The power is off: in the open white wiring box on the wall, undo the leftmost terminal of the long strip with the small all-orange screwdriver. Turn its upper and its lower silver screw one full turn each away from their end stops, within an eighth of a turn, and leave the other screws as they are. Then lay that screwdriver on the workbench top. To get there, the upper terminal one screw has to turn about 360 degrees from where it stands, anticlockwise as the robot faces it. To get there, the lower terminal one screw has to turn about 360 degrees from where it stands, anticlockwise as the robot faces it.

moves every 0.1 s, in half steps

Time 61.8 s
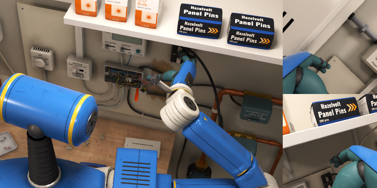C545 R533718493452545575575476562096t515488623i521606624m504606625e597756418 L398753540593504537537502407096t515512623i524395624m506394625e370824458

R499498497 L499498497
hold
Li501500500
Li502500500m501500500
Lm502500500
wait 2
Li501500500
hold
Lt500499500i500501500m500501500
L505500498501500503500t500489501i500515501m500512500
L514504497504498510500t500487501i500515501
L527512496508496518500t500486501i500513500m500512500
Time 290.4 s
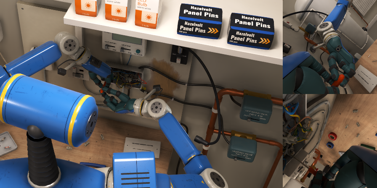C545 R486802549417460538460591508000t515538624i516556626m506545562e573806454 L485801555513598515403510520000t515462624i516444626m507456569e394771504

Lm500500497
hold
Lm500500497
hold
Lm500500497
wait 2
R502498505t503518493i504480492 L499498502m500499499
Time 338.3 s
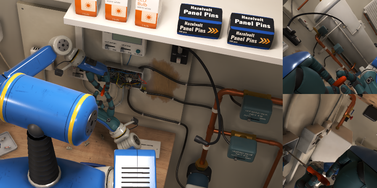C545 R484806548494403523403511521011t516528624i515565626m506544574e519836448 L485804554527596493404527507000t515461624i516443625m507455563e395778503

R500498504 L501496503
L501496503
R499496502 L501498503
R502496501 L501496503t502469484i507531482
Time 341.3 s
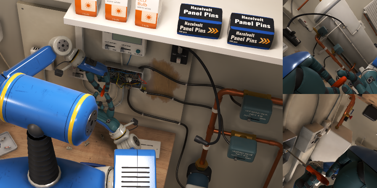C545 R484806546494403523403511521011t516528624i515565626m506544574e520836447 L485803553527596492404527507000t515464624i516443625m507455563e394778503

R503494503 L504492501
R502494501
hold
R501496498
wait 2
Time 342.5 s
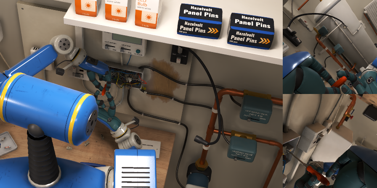C545 R485805547494403523403511521011t516528624i515565626m506544574e520836448 L486803554527596492404527507000t515464624i516443625m507455563e395777503

R500498500 L501496496
hold
R501498503 L503496499
R501498503 L501498503
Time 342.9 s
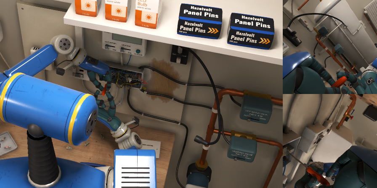C545 R485805548494403523403511521011t516528624i515565626m506544574e520835448 L486803554527596493404527507000t515464624i516443625m507455563e395777503

R499498502 L501498503
R499498502 L501498503t502490497i501510496
R499496502 L499496502
R499496502 L499496502
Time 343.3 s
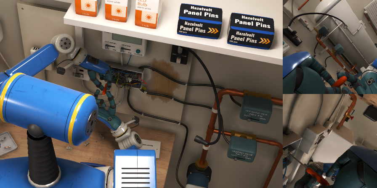C545 R485805549494403523403511521011t516528624i515565626m506544574e520835449 L486803555527596492404527507000t516464624i516443625m507455563e396777503

hold
R499498497 L499498497
hold
hold
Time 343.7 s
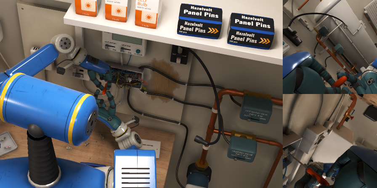C545 R485806549494403523403511521011t516528624i515565626m506544574e520835449 L486803555527596493404527507000t516464624i516443625m507455563e396777503

hold
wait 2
R501498498500500496500t500502499i500497499 L499498497507502499500
R503498499499500491500t500506499i501493499m500500499 L497500497516504498500
R503498499498500484500t500502500i500498500m500500501 L495500496522506498500
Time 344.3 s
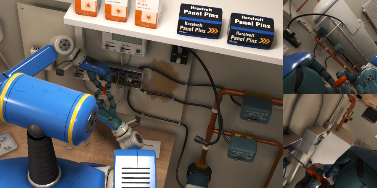C545 R485806549490403523403515520006t516531624i516561625m506544573e521835449 L486803555527596498404527511000t516464624i516443625m507455563e395778503

R502498501498500484500t500505499i501496499m500500499 L495500496523508496500
R502498501498500484500t500509498i501492498m500500497 L495500496523508496500
R502500501497500486500t500510497i501490497 L497502497519506497500
Rm500500497 L498500499512504498500
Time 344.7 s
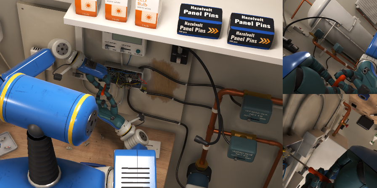C545 R485806549480405525405525520000t515536623i516557624m507544571e526835448 L485804555530595510406527519000t517464624i516443625m507455563e391780502

R501498498500500496500t500495502i499506502m500500502 L498498499
Rt500494502i499507502m500499503 L498498499503500499500
Rt500494502i499507502
Rt500498500i500502500m500500502 L500498500
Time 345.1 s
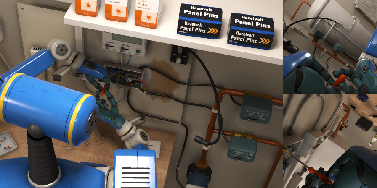C545 R485806549479405525406526520008t515530625i515564626m507543574e527835448 L485804555530595512406528520000t517464624i516443625m507455563e391780502

Ri500499500
hold
R500498500501500498500t500501500i500499500
R500498500498500495500 Lt499489496
R498498499499500493500
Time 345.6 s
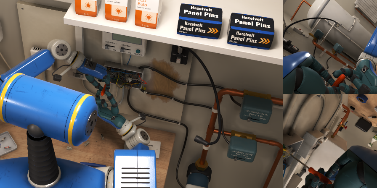C545 R485806550478406526406528520007t515531624i515562626m507543574e528835448 L485804555530595512406528520000t517463624i516443625m507455563e391780502

R499498497
hold
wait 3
R501500498
hold
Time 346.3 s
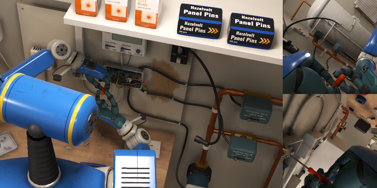C545 R485806549476406526406529520006t515531624i515562626m507543574e528835448 L485803555530595512406528520000t517463624i516443625m507455563e391780502

hold
hold
hold
R501496498
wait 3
R500498500
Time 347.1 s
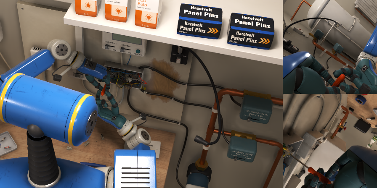C545 R485806549476406526406529520006t515531624i515562626m507543574e528835448 L485804555530595512406528520000t517463624i516443625m507455563e391780502

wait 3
Rt500505500i501493500
hold
Rt500505500i501493500
Rt500501499
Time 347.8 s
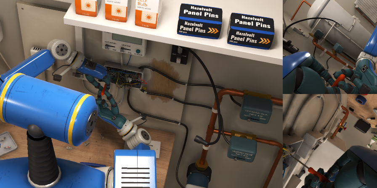C545 R485806549476406526406529520001t515534625i516558626m507543574e528835448 L485803555530595512406528520000t517463624i516443625m507455563e391780502

Rt500505498i501493497m500500499
Rt501510497i502489496m500500497 Lt498490497
Rt501513496i502487495
Rm500500497
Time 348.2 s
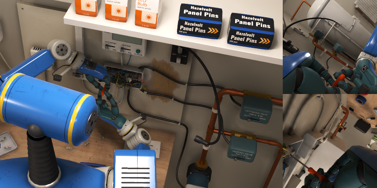C545 R485806549476406526406529520000t515535624i516556626m507543572e528835448 L485803555530595512406528520000t516463624i516443625m507455563e391780502

Rm500500497
Rm500500497
Rm500500497
hold
Rm500500497
hold
Rm500500497
hold
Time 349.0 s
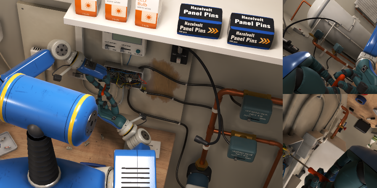C545 R485806549476406526406529520000t515536624i516556626m507544565e528835448 L485804555530595512406528520000t516463624i516443625m507455563e391780502

hold
Rm500501498
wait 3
R503498499t502520493i504479491m500500501 Lt499481493i503518492m500500501
Rt504531485i506469483 Lt501470486i506529485
Rt504534483i507466480 Lt502468484i507531483
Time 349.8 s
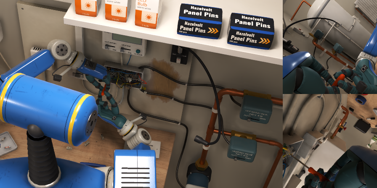C545 R485806549476406526406529520000t515537624i516556626m507545563e529835448 L485804555530595512406528520000t516462624i516443625m507455564e391780502

Ri507465480 Lt502468483i507532482
R500500500m500500499 Lt502468484m500500499
Ri507465480
R501498503 L499496502
R500498504 L500496504
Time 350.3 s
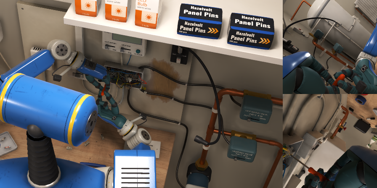C545 R485806549476406526406529520000t515537624i516556626m507545563e529835448 L485804555530595512406528520000t516462624i516443625m507455563e391780502

R501498507
R503498510499500497500 L501498507499500497500
R506498511497500486500 L500498511497500486500
R510500513493502474500 L497500512493500474500
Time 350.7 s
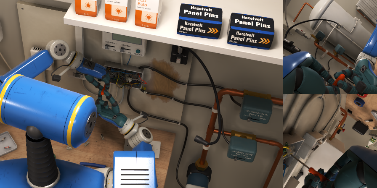C545 R485806550471408526408535519000t514537624i516556626m507545563e530834449 L485803555535593510408533520000t516462624i516443625m507455563e391781501

R508500512494502478500 L498502510494498476500
R508502512
L503500510
hold
L503500510500500500500
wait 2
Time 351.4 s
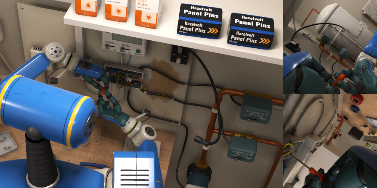C545 R485806550464411528411542518000t514537624i516556626m507545563e535833449 L485803555542590509410540519000t516462624i516443625m507455563e391786500

R508500512496502483500 L502500512496500483500
R511498511493502469500t507532484 L499502513493500469500
R513498510490502459500 L498504514490498459500
R513498510492502462500 L498504514492498460500
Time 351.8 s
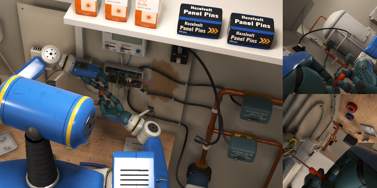C545 R485805550453417530417553517000t514538624i516556626m507545563e543831448 L485803555553585506416551518000t516462624i516443625m507455563e391792497

R511500511493502474500 L501504513496498473500
L501502513
hold
hold
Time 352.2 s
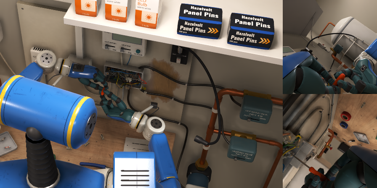C545 R486805549442426533426565515000t515538623i516557626m507545563e549828448 L485804555565576504424563516000t517461624i516443625m507455563e391797495

R506502513496502488500 L501500513498500488500
R507500514494502476500 L500502515496500479500
R510498513493502469500 L501504513493498474500
R510498513494502472500 L501504513493498474500e512524487
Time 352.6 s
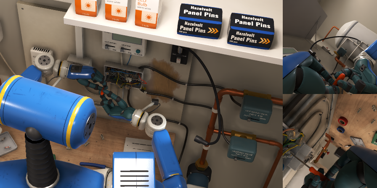C545 R486805550433434534434574514000t515538623i516557626m507545563e555824449 L484804555572569502431571515000t517461624i516442625m507455563e393800493

R510500513495502481500 L501502513497498481500
Lt501470484
hold
hold
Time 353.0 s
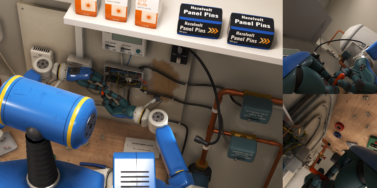C545 R486805549428440535440579513000t515539623i516557626m507545563e559821450 L484804555577564502436576514000t517460623i516442625m507455563e393802492

R506504513497502490500 L501502513496498488500
R506502513496502483500 L501502513496498479500
R507502514495502485500 L501502513495498481500t500471486
Rt505530485i508463478
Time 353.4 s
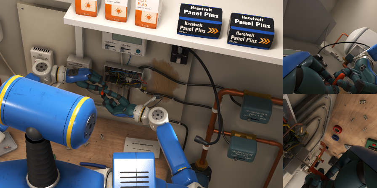C545 R486805550425445536445583512000t515539623i516557626m507545563e562819451 L484804555582558501442581512000t516460623i516442625m507455563e395805491

hold
Li507535480
Rt504528485i506472483 Lt505473486i506527485
Rt507525488i505474485m500501500
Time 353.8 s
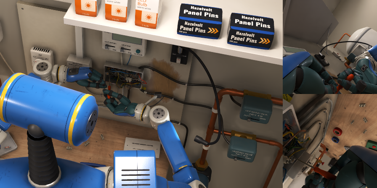C545 R487806552424446537446584511000t511543621i518548623m507545562e563818451 L485805558583556501444582511000t513456622i517448623m507455563e396805491

Rt508519492i504480490 Lt502502503i500498502m499501512
R497494492t509521490i504478488 Lt501502503i500500502
Rt509521490i504478488 Li500502501
Rt508515494i503484492 Lt501496499i501506499
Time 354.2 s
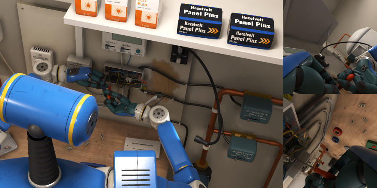C545 R487805551424447537446584511000t511543622i518549624m507545563e563818451 L485804557583556501444582511000t515458625i516446626m506457574e395805490

Rt508511496i502489495 Lt502484494i503516493m500500499
Lt502488495i502512495
R499496497 Lt501501498i500500498m500500499
Rt505513495i500487494 Lt500513500i498489500m500500501
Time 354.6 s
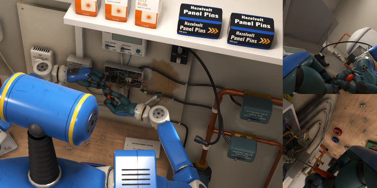C545 R487806552424447537446584511000t514542622i519549624m507545563e563818451 L485804557583556501444582511000t515457624i517447625m506456573e395805490

Rt505514495i500486494 Lt500515500i498487500
Rt506513496i501488495
Rt504512496i502487494
Rt503512496i501486494
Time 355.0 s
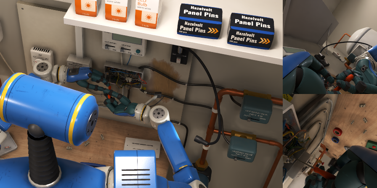C545 R487806552424446537446584511000t514542623i519550625m507545563e563818451 L485804557583556501444582511010t515471624i515435625m506456574e395805490

Rt504515494i502483492
Rt505512495i502487494
R498496499t505513495
hold
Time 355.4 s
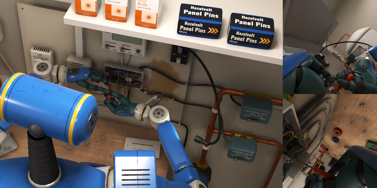C545 R487806552424446537446584511000t512541623i517549624m507545563e563818451 L485804557583556501444582511012t515472624i515434625m506456574e395805490

R497496501 L501498498
Rt506513495 L503500497
L506500496
R498496499 L509500495
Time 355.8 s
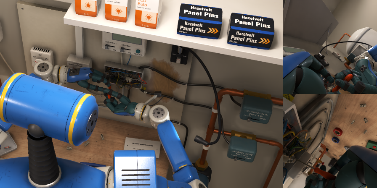C545 R487806552424447537446584511000t512541623i517549624m507546563e563818452 L485805557583556501444582511012t515472624i515434625m506456574e396805490

L510502496502498501500
L510502497
R498498499 L508502497
Rt506516494i503485493 L506500496501500498500
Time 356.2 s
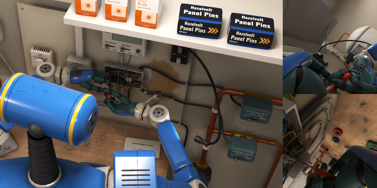C545 R487805552424447537446584511000t512541623i517549624m507546563e563818452 L488806557583556502444582511012t515472624i515434625m506456574e397806490

Rt507519492i504481491 L503500497
Rt507522490i504479489
Rt507522490i504478489 L499498497
hold
Rt508522490
L499496497
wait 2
Rt509522490
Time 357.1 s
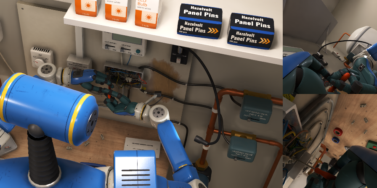C545 R487806552424447537446584511000t511542622i518548624m507546563e563818452 L489806557583556502445582511012t515472624i515434625m506456574e398806490

hold
hold
R496496499
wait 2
Ri504479489
Rt509521491
Ri504480489 Lt500496500i500504500
L499498497
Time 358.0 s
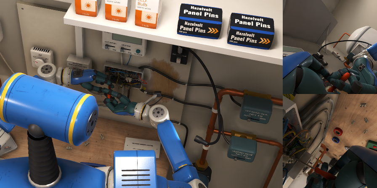C545 R487805552424447537446584511000t511542623i517548624m507546563e563818452 L489806557583556502445582511011t515472624i515435625m506456574e398806490

Rt510522490
Ri504480490 Lt500497500i500504500
Li500504500
Lt500497500i500504500
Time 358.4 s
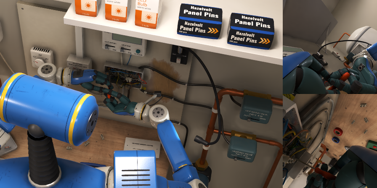C545 R487805552424446537446584511000t511542622i517549624m507546563e563818452 L489806557583556502445582511004t515467624i516440625m506456574e398806490

Li500504500
Lt500497500i500499500
Lt500497501i500499500
hold
Lt501498499i501505499
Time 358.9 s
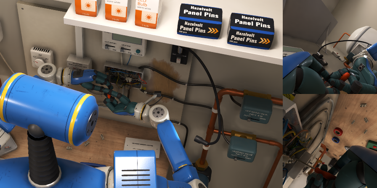C545 R487805552424446537446584511000t512542622i517549625m507546563e563818452 L489806557583556502445582511001t515464625i516441626m506456574e398806490

Lt501493497i502511497m500500497
Lt502487495i503516494
Rt510522490 Lt501486495i502515494m500500497
Rt510523490i504479489 Lt501486495i502515494m500500497
Rt511526487i505475486 Lm500500497
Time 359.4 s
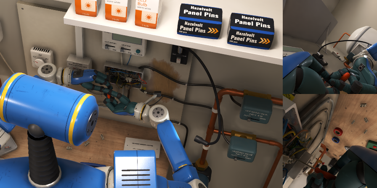C545 R487805552424446537446584511000t512542622i517549625m507546563e563818452 L489806557583556502445583511000t515464624i516444625m506456571e398806490

Rt511522490i504479489 Lm500500497
Lm500500497
hold
Rt511526487i505475486 Lm500500497
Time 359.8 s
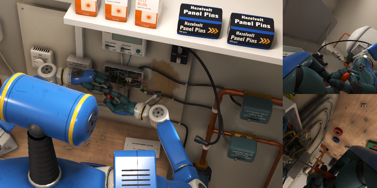C545 R487805552424446537446584511000t512542622i517549625m507546563e563818452 L489806557583556502445583511000t515463624i516444625m506456567e398806490

Rt512529485i506472483
Rt512531484i507470482 Lm500500497
Rt512531483i506471482
hold
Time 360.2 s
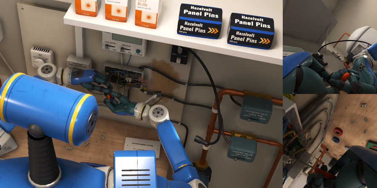C545 R487805553424446537446584511000t511543622i517548624m507546563e563818452 L489806557583556502445582511000t515463624i516444625m506456565e398806490

Lm500499498
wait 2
Rt509511496i502493496
Rt510518493i502508502
Rt510518492
